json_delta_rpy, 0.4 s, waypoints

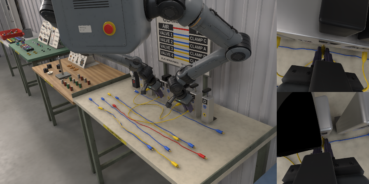R 340 -253 63, 39 -27 -88, -55 -83 1, 13. L 477 -50 63, 40 -27 -88, -56 -83 0, 13. Base. Camera -850 -445 774, 83 34 -44, 33 -94 -9

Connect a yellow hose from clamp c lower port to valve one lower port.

{"right": {"position": {"x": 10.1, "y": -8.1, "z": 0.8}, "rotation": {"roll": 0.3, "pitch": 0.5, "yaw": -0.2}, "grip": 0.00}, "left": {"position": {"x": 10.1, "y": -5.7, "z": 4.3}, "rotation": {"roll": 0.3, "pitch": 0.6, "yaw": 0.1}, "grip": 0.00}, "base": {"forward": -0.3, "left": 0.2, "turn_left": 0.0}}
